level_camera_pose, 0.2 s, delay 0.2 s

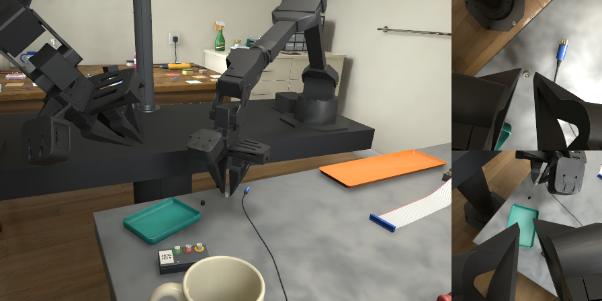R -128 179 478, 45 76 47, 89 -36 -29, 17. L 17 320 602, -1 100 0, 88 1 -47, 16. Camera 337, 2 37 93, 100 -4 0
R468545370545576547589464471017 L504580401499600500588501453016

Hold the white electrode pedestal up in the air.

R468545370546576547589464471017 L504580401499600500588501453000
